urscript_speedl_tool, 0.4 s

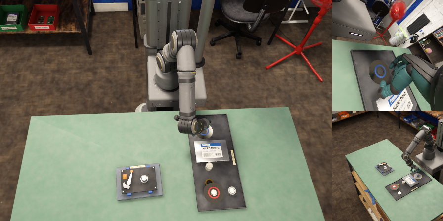R 193 1143 555, 0 100 0, 81 0 59, 27, tips 13 12 91, 13 66 91, 5 37 63. Base. Camera 1190, 3 87 50, 100 -3 0

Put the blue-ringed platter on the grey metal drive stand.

speedl(in_tool([0.000, -0.001, 0.008, 0.00, 0.00, -0.10]), a=5)
rq_move(170)
set_thumb([0.000, 0.000, 0.000])
set_index([0.000, 0.000, 0.000])
set_middle([0.000, 0.000, 0.000])
set_base([0.000, 0.000, 0.000])
